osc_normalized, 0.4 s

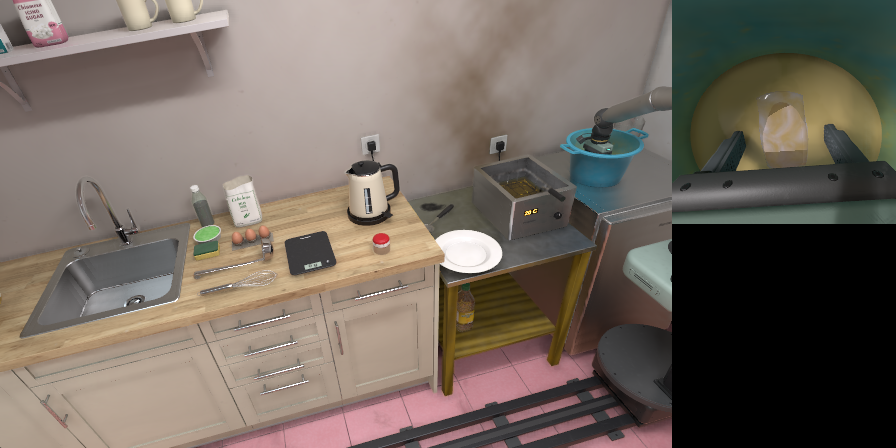R 550 22 904, 0 0 -100, 100 0 0, 84. Base. Camera -813 1353 1876, 81 -10 -57, -21 -97 -13

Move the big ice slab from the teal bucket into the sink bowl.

[0.001, -0.001, -0.023, 0.000, 0.000, 0.000, -0.53, 0.000, 0.000, 0.000]
